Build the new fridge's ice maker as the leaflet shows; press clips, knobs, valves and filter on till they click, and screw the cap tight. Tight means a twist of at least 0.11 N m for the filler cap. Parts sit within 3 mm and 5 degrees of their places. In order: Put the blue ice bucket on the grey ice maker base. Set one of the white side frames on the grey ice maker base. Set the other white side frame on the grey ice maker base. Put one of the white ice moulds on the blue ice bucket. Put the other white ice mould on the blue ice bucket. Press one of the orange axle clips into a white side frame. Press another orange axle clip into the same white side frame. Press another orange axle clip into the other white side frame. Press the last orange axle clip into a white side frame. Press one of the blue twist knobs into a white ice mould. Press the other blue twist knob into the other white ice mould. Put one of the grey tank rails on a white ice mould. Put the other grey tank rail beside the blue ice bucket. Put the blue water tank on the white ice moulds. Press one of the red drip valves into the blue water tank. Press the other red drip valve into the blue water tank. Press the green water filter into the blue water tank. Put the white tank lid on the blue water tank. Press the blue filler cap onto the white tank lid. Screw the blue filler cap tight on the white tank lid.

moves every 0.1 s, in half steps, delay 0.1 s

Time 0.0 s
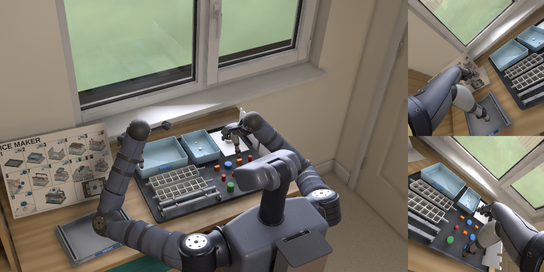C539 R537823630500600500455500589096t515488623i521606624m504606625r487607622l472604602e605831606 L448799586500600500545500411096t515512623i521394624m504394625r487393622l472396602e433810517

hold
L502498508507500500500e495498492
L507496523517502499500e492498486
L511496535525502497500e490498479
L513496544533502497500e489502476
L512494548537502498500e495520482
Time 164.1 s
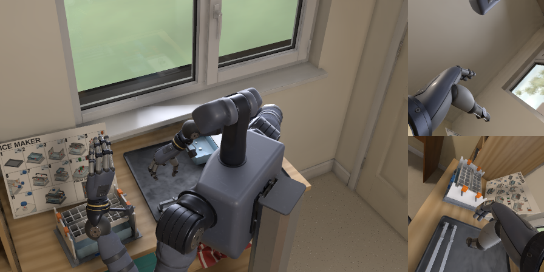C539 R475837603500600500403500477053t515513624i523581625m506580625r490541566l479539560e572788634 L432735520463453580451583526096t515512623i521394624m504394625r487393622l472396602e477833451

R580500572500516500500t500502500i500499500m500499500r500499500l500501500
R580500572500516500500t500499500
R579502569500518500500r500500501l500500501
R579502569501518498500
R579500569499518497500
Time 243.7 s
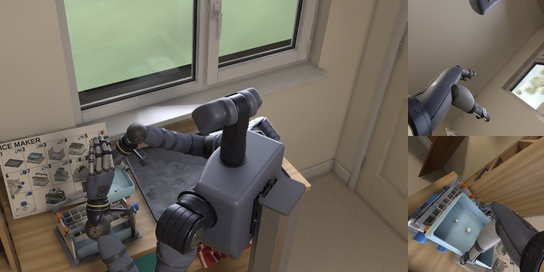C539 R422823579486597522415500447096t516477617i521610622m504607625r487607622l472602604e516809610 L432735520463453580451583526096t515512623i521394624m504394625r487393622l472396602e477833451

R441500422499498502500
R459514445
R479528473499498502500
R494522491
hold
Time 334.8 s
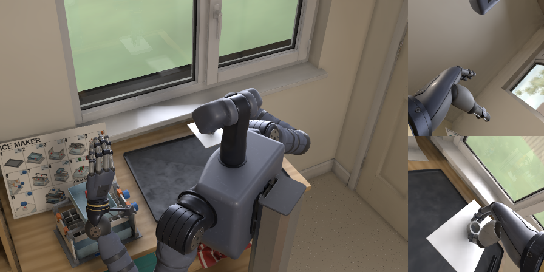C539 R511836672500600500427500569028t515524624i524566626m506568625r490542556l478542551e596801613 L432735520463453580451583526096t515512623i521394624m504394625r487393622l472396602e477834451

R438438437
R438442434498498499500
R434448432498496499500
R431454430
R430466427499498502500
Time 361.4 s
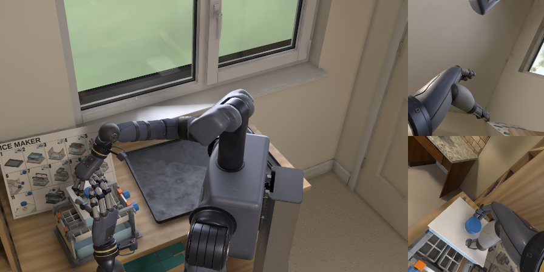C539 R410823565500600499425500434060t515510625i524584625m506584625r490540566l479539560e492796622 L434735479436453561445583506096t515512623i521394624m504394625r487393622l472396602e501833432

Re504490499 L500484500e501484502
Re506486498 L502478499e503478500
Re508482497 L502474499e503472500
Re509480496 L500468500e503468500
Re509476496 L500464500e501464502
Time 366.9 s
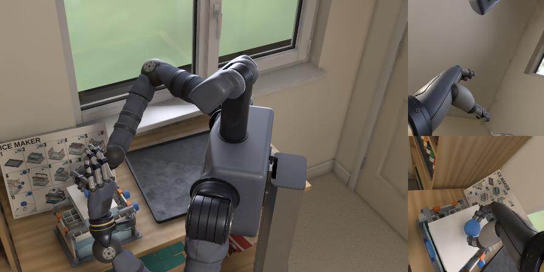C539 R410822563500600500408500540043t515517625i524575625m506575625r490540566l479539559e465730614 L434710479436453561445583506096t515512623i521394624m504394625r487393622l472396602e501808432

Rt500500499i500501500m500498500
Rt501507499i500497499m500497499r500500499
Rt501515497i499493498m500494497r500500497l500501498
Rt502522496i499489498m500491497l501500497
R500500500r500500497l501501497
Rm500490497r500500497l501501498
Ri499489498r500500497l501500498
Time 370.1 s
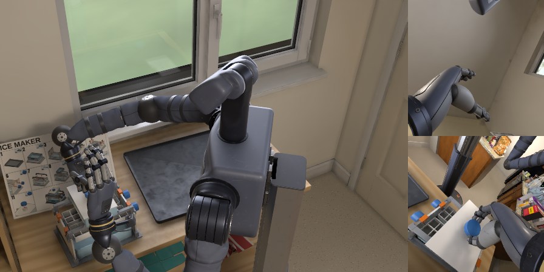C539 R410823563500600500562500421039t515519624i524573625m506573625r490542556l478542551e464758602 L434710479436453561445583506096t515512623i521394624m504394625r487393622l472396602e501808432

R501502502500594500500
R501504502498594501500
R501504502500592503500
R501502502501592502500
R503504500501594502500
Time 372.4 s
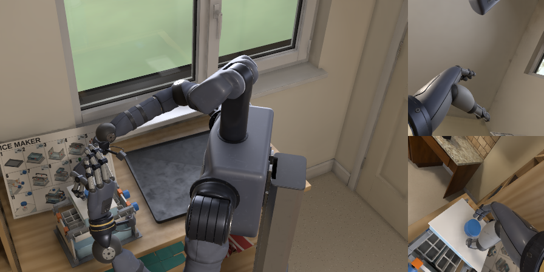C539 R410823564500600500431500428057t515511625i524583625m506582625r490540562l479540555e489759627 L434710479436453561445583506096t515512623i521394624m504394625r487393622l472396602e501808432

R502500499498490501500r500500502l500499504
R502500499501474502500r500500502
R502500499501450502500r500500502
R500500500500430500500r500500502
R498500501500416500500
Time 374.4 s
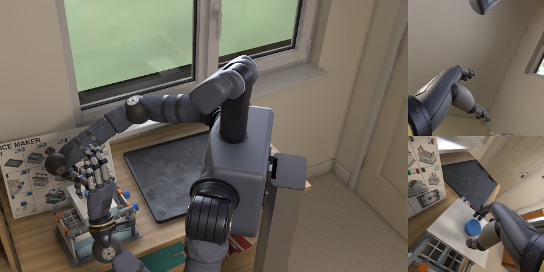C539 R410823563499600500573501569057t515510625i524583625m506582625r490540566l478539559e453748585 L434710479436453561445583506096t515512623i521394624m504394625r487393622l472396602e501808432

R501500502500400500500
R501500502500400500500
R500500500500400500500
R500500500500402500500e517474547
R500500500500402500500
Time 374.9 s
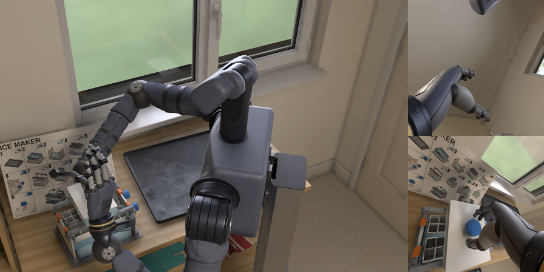C539 R410823563500600500485500599057t515510625i524583625m506582625r490540566l478539559e455740595 L434710479436453561445583506096t515512623i521394624m504394625r487393622l472396602e501808432

R500500500500400500500
R501498502500400500500
R503498500500402500500
R502500499498432501500
R500500500498472501500
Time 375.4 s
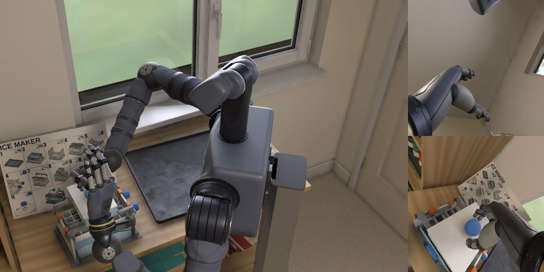C539 R410823563500600501412500548057t515510625i524583625m506582625r490540566l478539559e463731610 L434710479436453561445583506096t515512623i521394624m504394625r487393622l472396602e501808432

hold
Rt500502500i500498500m500498500
Rt500505500i500495500m500495500
Ri500495500
Rt500505500i500495500m500495500
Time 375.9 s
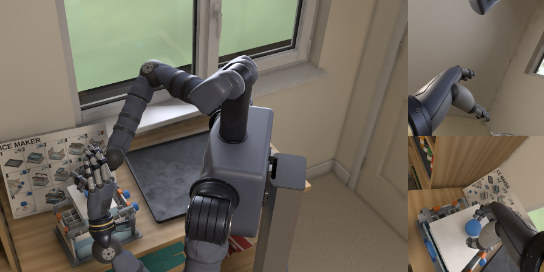C539 R410823563500600500410500543051t515513625i524579625m506579625r490540566l478539559e464730613 L434710479436453561445583506096t515512623i521394624m504394625r487393622l472396602e501808432

Rt500504500i500495500m500495500
Rt500504500i500495500m500495500
Rt500504500i500495500m500495500
Rt500501500i500499500m500499500
Rt501509499i499497500m500497499r500500499l501500499
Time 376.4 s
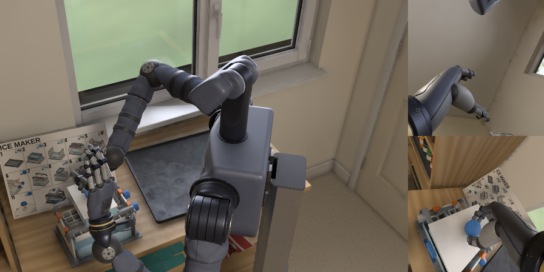C539 R410823563500600500410500543041t515518625i524574626m506574626r490540566l479539559e464730613 L434710479436453561445583506096t515512623i521394624m504394625r487393622l472396602e501808432

Rt501517497i499493499m500493498r500500497l501500497
Rt502521495i499490498m500490497
Rt502519496r500500497l501500497
Rt502520495i499488497m500488496r500500497l501501497
Rm500488497
Rr500500497l500500498
Rt502521495m500489497l500500498
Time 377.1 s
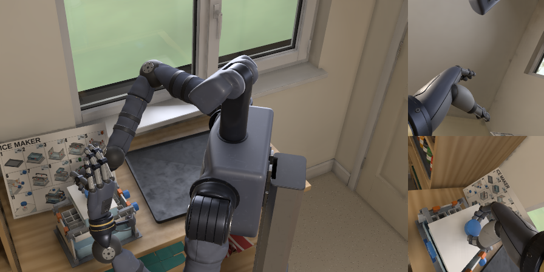C539 R410823563500600500410500543039t515519624i524573625m506573625r490540560l479540554e464730613 L434710479436453561445583506096t515512623i521394624m504394625r487393622l472396602e501808432

R500500500500528500500r500501497
R500500500500566500500
R499500498500586500500i498490498l500501499
R499500498500590500500
R500500500502592499500r499501499l500501499
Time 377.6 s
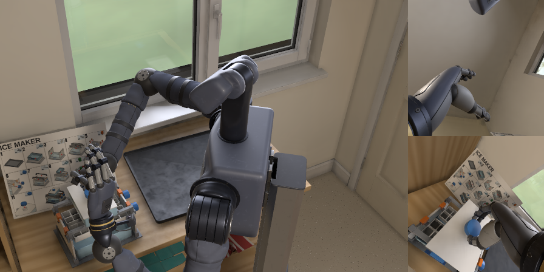C539 R410823563499600499440500580039t515519624i524573625m506573625r490541557l479540552e460735606 L434710479436453561445583506096t515512623i521394624m504394625r487393622l472396602e501808432

R503502500502592499500
R502502499500592500500
R500500500500592500500r500502499l500501499
R500502500500592500500
R500502500500590500500
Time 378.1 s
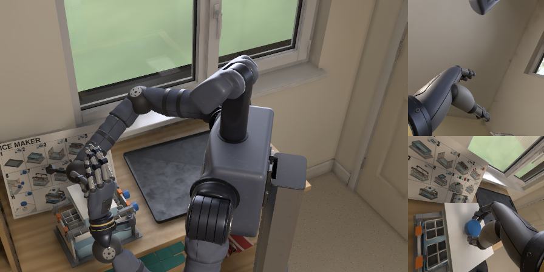C539 R410823563499600500532500595039t515519624i524573625m506573625r490543556l478542551e454746591 L434710479436453561445583506096t515512623i521394624m504394625r487393622l472396602e501808432

R500502500499590498500
R500502500499590498500
R500502500500590500500
R500504500500590500500
R501502502500590500500
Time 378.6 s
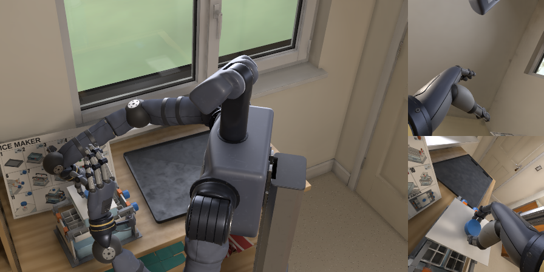C539 R410824563500600500589500545039t515519624i524573625m506573625r490543556l478542551e454751584 L434710479436453561445583506096t515512623i521394624m504394625r487393622l472396602e501808432

R501502502500590500500
R498502501500590503500
R500502500500590503500
R501502502500588500500
R500502503500560500500
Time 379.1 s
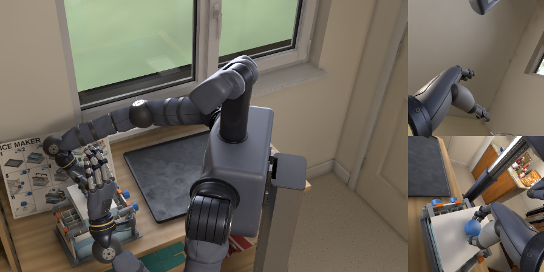C539 R410824563500600500592501461039t515519624i524573625m506573625r490543556l478542551e456755589 L434710479436453561445583506096t515512623i521394624m504394625r487393622l472396602e501808432

R500502503498524501500
hold
hold
hold
R500502500500504500500
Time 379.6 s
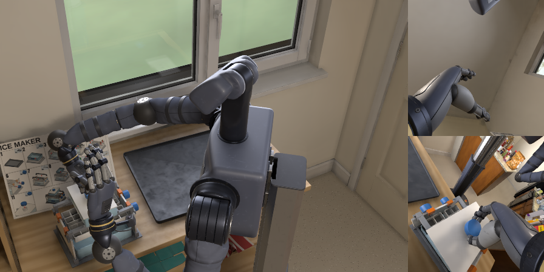C539 R410824563500600500583500445039t515519624i524573625m506573625r490543556l478542551e459757594 L434710479436453561445583506096t515512623i521394624m504394625r487393622l472396602e501808432

R500502500500516500500
R500502500500526500500
R500502500500532500500
R500502500500532500500
R500502500500532500500
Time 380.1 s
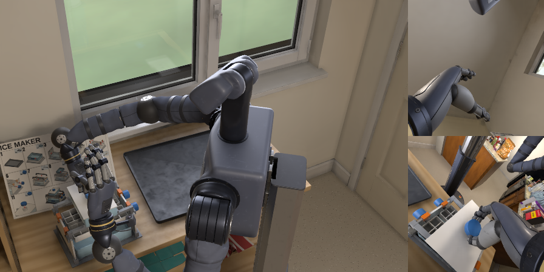C539 R410824563500600500570500429039t515519624i524573625m506573625r490543556l478542551e462758598 L434710479436453561445583506096t515512623i521394624m504394625r487393622l472396602e501808432

R501502502500532500500
R501502502500532500500
R500502500500532500500
R500504500500532500500
R500502500500532503500
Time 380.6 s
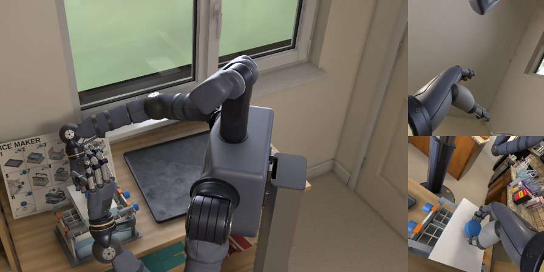C539 R410824563500600500546500411039t515519624i524573625m506573625r490543556l478542551e467759606 L434710479436453561445583506096t515512623i521394624m504394625r487393622l472396602e501808432

R500502500500532503500
R500502500500532500500
R500502500500532500500
R500504500500528500500
R500502500500516500500
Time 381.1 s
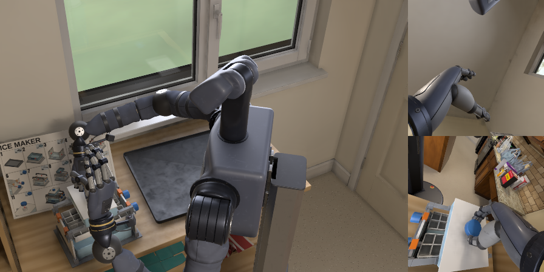C539 R410824563500600500518500402039t514519624i524572625m507573625r490543556l478542551e473761613 L434710479436453561445583506096t515512623i521394624m504394625r487393622l472396602e501808432

hold
hold
R498502501500504500500
R500502500500516500500t505521496i500490499m499489497
R500502500500526500500
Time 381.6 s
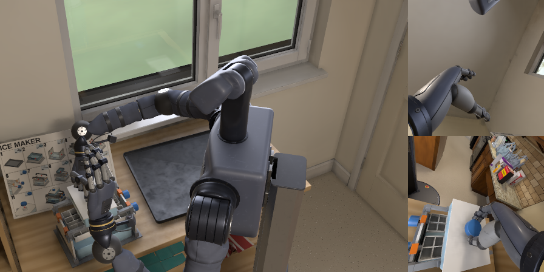C539 R410824563500600500511500401039t513519624i524572625m507573625r490543556l478542551e475761615 L434710479436453561445583506096t515512623i521394624m504394625r487393622l472396602e501808432

R501504502500530500500
R501504502500530500500
R500502500500530500500
R498502501500530500500
R498504501500530500500t507522496
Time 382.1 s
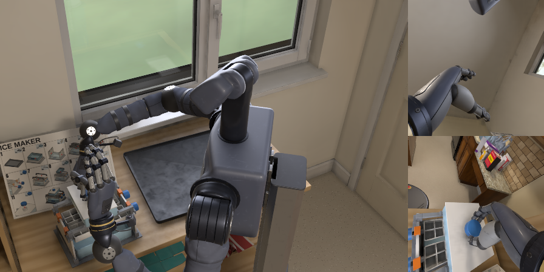C539 R410824563500600500481500402039t513519624i525571626m506573625r490543556l478542551e481761621 L434710479436453561445583506096t515512623i521394624m504394625r487393622l472396602e501808432

R501502502500528500500
R501502502
R500502500501506502500t509522495i497491497
hold
hold
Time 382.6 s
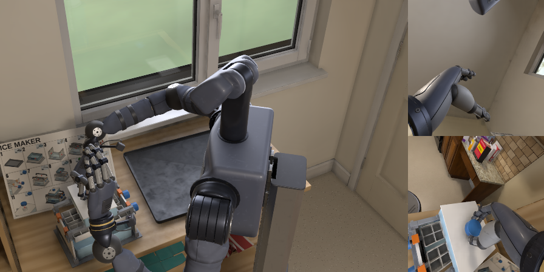C539 R410824563499600500469500405038t513519624i525571625m506573625r490543556l478542551e483761623 L434710479436453561445583506096t515512623i521394624m504394625r487393622l472396602e501808432

Rt505514498i499494499m500493498
Rt500503500i500499500m500498500
Rt499499500i500501500m500501500
Rt499498500i500503500m500503500
Rt500497500i500504500m500504500
Rt500496500i500507500m500505500r500499501l500500501
Rt501490500i499512500m500511500r500498504l500498504
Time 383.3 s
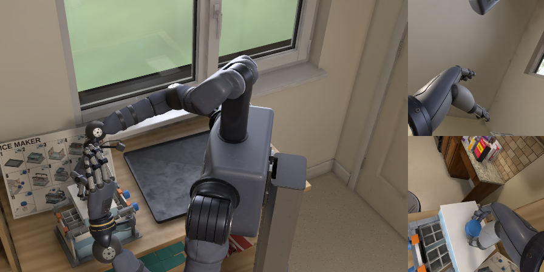C539 R410824563499600500469500405044t513516625i525574625m506575625r490543556l478542551e484761623 L434710479436453561445583506096t515512623i521394624m504394625r487393622l472396602e501808432

Rt501492500r500499503l501497504
Rt502495500i499506500r500499506l500499504
Rr500499505l500500502
Rr500500504l500500502
Rr500500502
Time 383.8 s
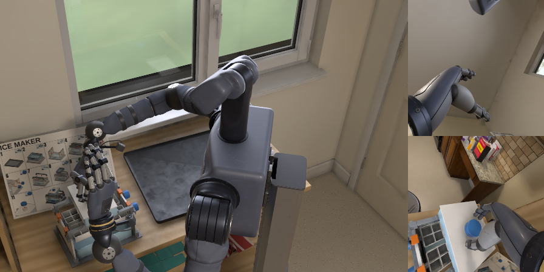C539 R410824563499600500469500405064t515507625i524586625m506586625r490541563l478540556e484761623 L434710479436453561445583506096t515512623i521394624m504394625r487393622l472396602e501808432

Rr500500502l501500502
Rm501500500
Rl500500502
hold
Rl500500501
R502492499
R502468496
R508448487
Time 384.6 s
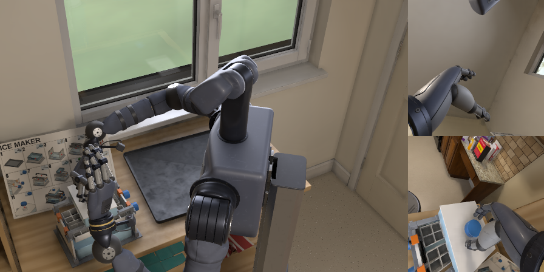C539 R410824563499600500469500405064t515507625i524586625m507586625r490541566l478540559e484760623 L434710479436453561445583506096t515512623i521394624m504394625r487393622l472396602e501808432

R525444462
R536450444
R535462445
R525476460
R512490479499500498500
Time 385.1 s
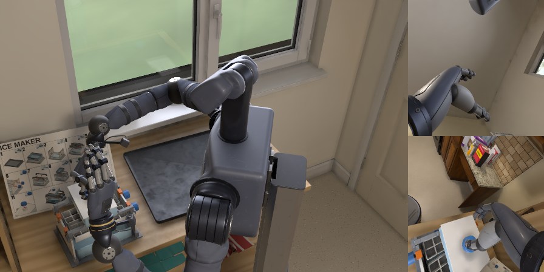C539 R417811553499600500469500405064t515507625i524586625m507586625r490541566l478540559e484755625 L434710479436453561445583506096t515512623i521394624m504394625r487393622l472396602e501808432

R504496495
hold
hold
R500500500i499500500
Rt500497500i498504501m499492498
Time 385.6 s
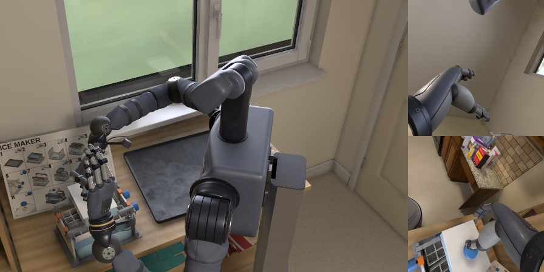C539 R418809551500600500469500405064t515507625i524586625m507586625r490541566l478540559e483755625 L434710479436453561445583506096t515512623i521394624m504394625r487393622l472396602e501808432

Rt500491500i496511501m498477487
Rt500485499i494516499m499461466
Rt500484498i494514497m500470459
Ri495508498m501484466
hold
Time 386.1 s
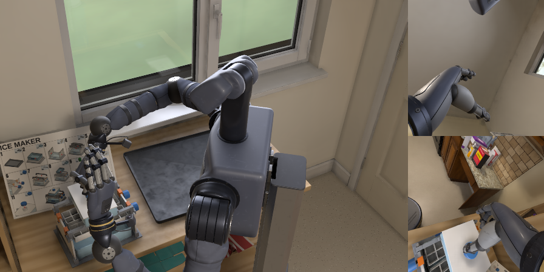C539 R418809551500600500469500405068t515493624i518603625m505548593r490541566l478540559e483755625 L434710479436453561445583506096t515512623i521394624m504394625r487393622l472396602e501808432

Rm501498493
hold
hold
hold
R500502493497498502500
R499504481494496505500
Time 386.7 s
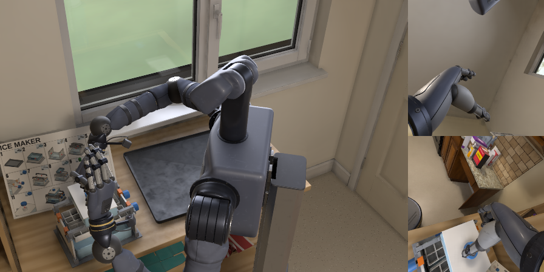C539 R418809551500600500469500405072t515488623i515606624m506543575r490541566l478540559e483755625 L434710479436453561445583506096t515512623i521394624m504394625r487393622l472396602e501808432

R495504469489496508500e495508494
R494506457484494512500e494508492
R493506449479492515500e495514489
R491508440476494518500e495520486
R488506432472496520500e497530482
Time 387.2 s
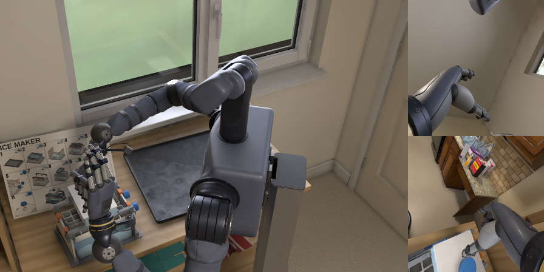C539 R417811541491599487474485405072t515488623i515606624m506543575r490541566l478540559e483758623 L434710479436453561445583506096t515512623i521394624m504394625r487393622l472396602e501808432

R487504428470498524500e498532480
R483502428468502528500e498532480
R480504431469508529500e499534478
R477506438472514530500e501538474
R475506444475522530500e503540473
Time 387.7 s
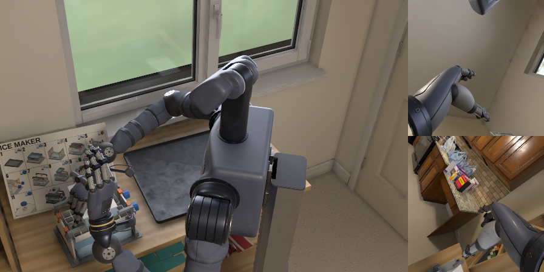C539 R412812521470587461481455413072t515488623i515606624m506543575r490541566l478540559e481766618 L434710479436453561445583506096t515512623i521394624m504394625r487393622l472396602e501808432

R473512455479528530500e506544471
R474520467485534528500e507544468
R476528480494540522500e510544466
R483538493500544517500e511544465
R487550507508546514500e513542466
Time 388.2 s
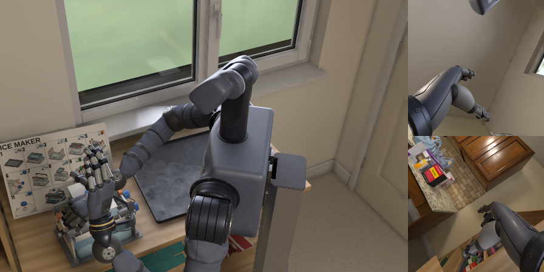C539 R403815510438569462473436428072t515488623i515606624m506543575r490541566l478540559e482777609 L434710479436453561445583506096t515512623i521394624m504394625r487393622l472396602e501808432

R497560517516546508500e514542465
R509568523523546501500e516538464
R523572528528544495500
R535572531533540491500
R543572533535536487500
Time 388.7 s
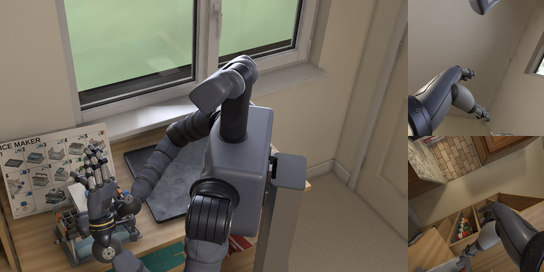C539 R403832516427569502447446435072t515488623i515606624m506543575r490541566l478540559e486788600 L434710479436453561445583506096t515512623i521394624m504394625r487393622l472396602e501808432

R551568533536532484500
R557562531535528480500
R559552527534522478500
R556544523530518481500
R553534519527514483500
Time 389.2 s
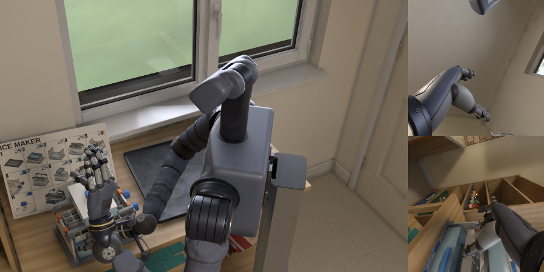C539 R418850527445571544423477441072t515488623i515606624m506543575r490541566l478540559e491795592 L434710479436453561445583506096t515512623i521394624m504394625r487393622l472396602e501808432

R545526514523510484500
R535520511517508486500e501506487
R523514508513506491500
R512506503
hold
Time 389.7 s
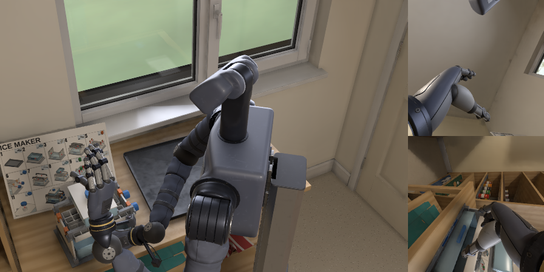C539 R429857531459567562416499446072t515488623i515606624m506543575r490541566l478540559e493798588 L434710479436453561445583506096t515512623i521394624m504394625r487393622l472396602e501808432

hold
hold
hold
hold
R492512516499500498500t500510502i500489502
R484526529
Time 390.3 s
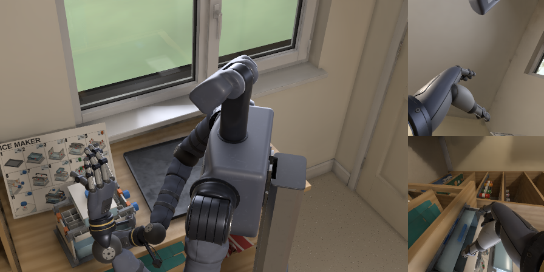C539 R430857531459567562416499446071t515488623i515605624m506543575r490541566l478540559e494798587 L434710479436453561445583506096t515512623i521394624m504394625r487393622l472396602e501808432

R481534536t500509501
R482534537499498498500t500505500i500495500
R483530532t500504500i500497500
R486526525i500496500m500500499
R488522521t500509501i500491501m500500497r500500498l501500499
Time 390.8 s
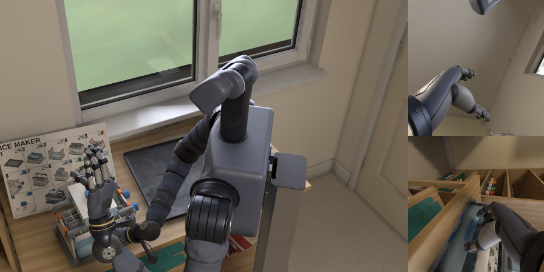C539 R425866540460568562416500445053t515500625i515592626m506543575r490541566l478540559e494797591 L434710479436453561445583506096t515512623i521394624m504394625r487393622l472396602e501808432

R488518518t500501500i500501500m499500500r500500501l501499501
R494510512m500500501
Rt500496499i500505499
hold
Rt499503500i500497500
